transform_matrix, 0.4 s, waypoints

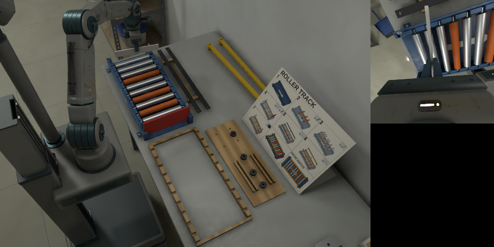R 407 451 951, 0 0 -100, -16 -99 0, 5. Base. Camera 110 -785 1967, 25 56 -79, 91 -41 0
matrix: 0.987 -0.160 0.002 0.407 -0.160 -0.987 0.000 0.451 0.002 0.000 -1.000 0.951; gripper: 0.005
base: 0.000 0.000 0.000

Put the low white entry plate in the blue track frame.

matrix: 1.000 -0.010 0.003 0.387 -0.010 -1.000 -0.001 0.537 0.003 0.001 -1.000 0.943; gripper: 0.000
base: 0.000 0.000 -0.001
